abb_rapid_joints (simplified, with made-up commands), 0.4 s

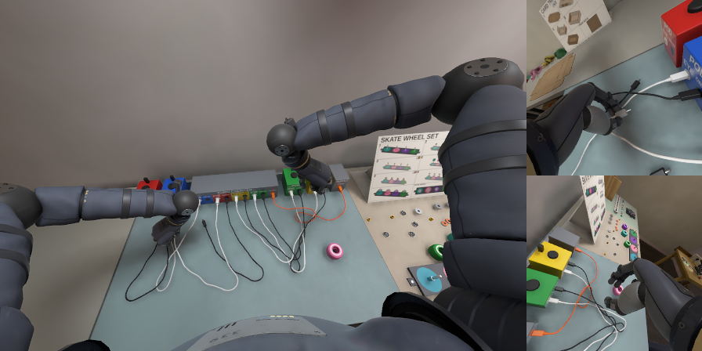R joints 107 28 -119 111 -85 103 2, 440 -200 232, 5 -2 -100, -23 -97 0, 25, tips 15 27 125, 24 67 125, 6 67 125, -10 41 66, -22 40 59. L joints 79 40 -120 104 -113 94 2, 414 288 45, 5 1 -100, 30 -95 0, 6, tips 15 -37 124, 24 -58 126, 7 -57 125, -9 -40 58, -21 -40 53. Torso joints 774. Base. Head -7 50. Camera 127 -9 681, 64 -8 -77, -12 -99 0
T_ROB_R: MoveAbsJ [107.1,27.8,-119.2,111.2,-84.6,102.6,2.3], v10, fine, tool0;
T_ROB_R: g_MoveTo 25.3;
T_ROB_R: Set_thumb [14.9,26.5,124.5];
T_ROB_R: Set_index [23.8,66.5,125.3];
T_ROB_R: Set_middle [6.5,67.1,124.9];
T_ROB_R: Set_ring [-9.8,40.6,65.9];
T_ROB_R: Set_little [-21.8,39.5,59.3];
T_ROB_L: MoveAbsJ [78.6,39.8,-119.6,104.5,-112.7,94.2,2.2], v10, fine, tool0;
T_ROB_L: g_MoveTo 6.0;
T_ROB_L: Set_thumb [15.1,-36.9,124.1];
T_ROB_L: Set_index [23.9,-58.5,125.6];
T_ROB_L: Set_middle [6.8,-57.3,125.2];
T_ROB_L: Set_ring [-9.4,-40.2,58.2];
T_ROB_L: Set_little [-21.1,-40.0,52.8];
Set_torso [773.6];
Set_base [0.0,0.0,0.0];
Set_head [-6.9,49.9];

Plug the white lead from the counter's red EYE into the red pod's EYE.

T_ROB_R: MoveAbsJ [107.1,27.8,-119.2,111.3,-84.6,102.6,2.3], v10, fine, tool0;
T_ROB_R: g_MoveTo 25.4;
T_ROB_R: Set_thumb [14.8,26.7,124.5];
T_ROB_R: Set_index [23.8,67.3,125.1];
T_ROB_R: Set_ring [-9.9,40.6,65.5];
T_ROB_R: Set_little [-21.6,39.5,59.3];
T_ROB_L: MoveAbsJ [82.9,49.6,-121.5,108.8,-114.0,93.9,-6.9], v200, fine, tool0;
T_ROB_L: g_MoveTo 0.0;
T_ROB_L: Set_thumb [16.2,-51.9,119.1];
T_ROB_L: Set_index [22.8,-50.4,122.5];
T_ROB_L: Set_middle [5.5,-50.3,122.1];
T_ROB_L: Set_ring [-10.4,-41.7,56.2];
T_ROB_L: Set_little [-21.3,-41.5,51.1];
